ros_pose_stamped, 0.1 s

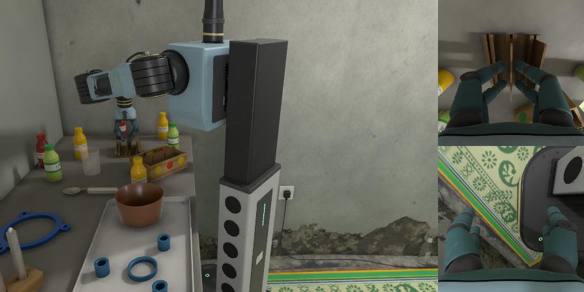R -9 -258 431, -25 0 -97, 0 100 0, 112, tips 19 -66 131, 19 66 131, -19 66 131, -19 -66 131. L 503 -29 869, 0 0 -100, -69 -73 0, 13, tips 19 13 131, 19 -16 131, -19 -16 131, -19 15 131. Base. Camera -521 812 1359, 51 -77 -38, -83 -56 3
right_pose: {position: {x: -0.0094, y: -0.2580, z: 0.4307}, orientation: {x: 0.001, y: -0.992, z: -0.001, w: 0.123}}
right_gripper: {position: 0.1117}
right_thumb: {thumb_x: 0.0186, thumb_y: -0.0659, thumb_z: 0.1311}
right_index: {index_x: 0.0186, index_y: 0.0658, index_z: 0.1312}
right_middle: {middle_x: -0.0186, middle_y: 0.0657, middle_z: 0.1312}
right_ring: {ring_x: -0.0186, ring_y: -0.0657, ring_z: 0.1312}
left_pose: {position: {x: 0.5028, y: -0.0286, z: 0.8686}, orientation: {x: 0.929, y: -0.370, z: 0.000, w: 0.000}}
left_gripper: {position: 0.0131}
left_thumb: {thumb_x: 0.0186, thumb_y: 0.0133, thumb_z: 0.1310}
left_index: {index_x: 0.0186, index_y: -0.0160, index_z: 0.1306}
left_middle: {middle_x: -0.0186, middle_y: -0.0155, middle_z: 0.1308}
left_ring: {ring_x: -0.0186, ring_y: 0.0153, ring_z: 0.1308}
base: {forward: 0.0000, left: 0.0000, turn_left: 0.000}

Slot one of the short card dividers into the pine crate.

right_pose: {position: {x: -0.0092, y: -0.2579, z: 0.4308}, orientation: {x: 0.001, y: -0.992, z: 0.000, w: 0.124}}
right_thumb: {thumb_x: 0.0186, thumb_y: -0.0658, thumb_z: 0.1312}
right_index: {index_x: 0.0186, index_y: 0.0657, index_z: 0.1312}
left_pose: {position: {x: 0.5029, y: -0.0286, z: 0.8686}, orientation: {x: 0.929, y: -0.370, z: 0.001, w: 0.000}}
left_gripper: {position: 0.0058}
left_thumb: {thumb_x: 0.0186, thumb_y: 0.0083, thumb_z: 0.1310}
left_index: {index_x: 0.0186, index_y: -0.0124, index_z: 0.1306}
left_middle: {middle_x: -0.0186, middle_y: -0.0115, middle_z: 0.1308}
left_ring: {ring_x: -0.0186, ring_y: 0.0113, ring_z: 0.1308}
base: {forward: -0.0003, left: 0.0000, turn_left: 0.000}
